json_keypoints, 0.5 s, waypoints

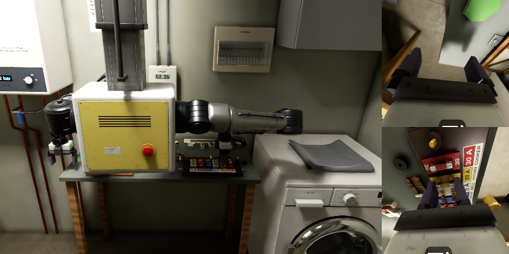R 330 -400 64, 0 -1 -100, -100 4 0, 37. L 327 394 55, 0 0 -100, 0 -100 0, 94. Base. Camera -829 -147 698, 93 -7 -37, -6 -100 2
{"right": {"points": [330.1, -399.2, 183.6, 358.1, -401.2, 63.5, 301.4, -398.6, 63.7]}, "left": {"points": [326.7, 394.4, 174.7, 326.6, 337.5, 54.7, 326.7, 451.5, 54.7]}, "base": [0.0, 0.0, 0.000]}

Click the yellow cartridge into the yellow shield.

{"right": {"points": [329.4, -399.0, 169.6, 352.9, -400.8, 49.5, 305.2, -398.6, 49.7]}}
